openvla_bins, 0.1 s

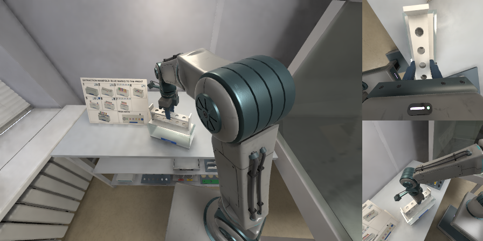R -56 -33 619, 0 68 74, 35 -69 63, 36. Base. Camera 640, 0 -68 -74

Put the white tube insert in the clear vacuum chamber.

128 132 132 128 128 128 59 128 128 128
